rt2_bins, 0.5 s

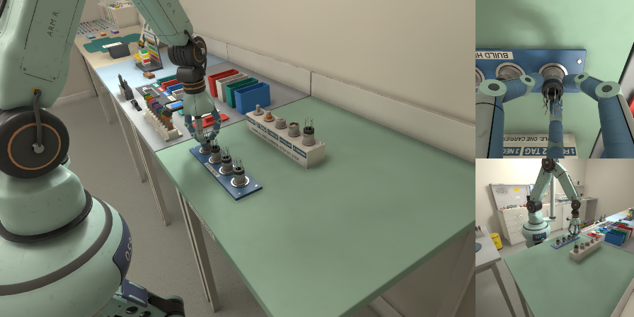R 296 271 48, 0 0 -100, 22 98 0, 28, tips 0 -25 145, 17 10 146, -18 13 145. Base. Camera 259 -559 497, 13 83 -54, 97 -22 -11

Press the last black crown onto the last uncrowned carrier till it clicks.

0 128 128 160 128 128 128 191 128 127 129 131 129 129 125 128 129 128 128 128
